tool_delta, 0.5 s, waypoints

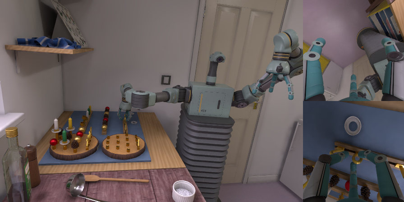R -156 504 1286, -4 97 24, -15 23 -96, 28, tips 0 -22 147, 19 11 146, -19 11 147. L 586 150 859, 0 100 0, -100 0 1, 142, tips 0 82 147, 71 -41 147, -71 -41 147. Base. Camera 568, 2 27 96, 100 -8 0

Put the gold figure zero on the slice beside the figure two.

R500500501500500500488t500507500i495496500m506497500 L500499500500500500500 B500500500
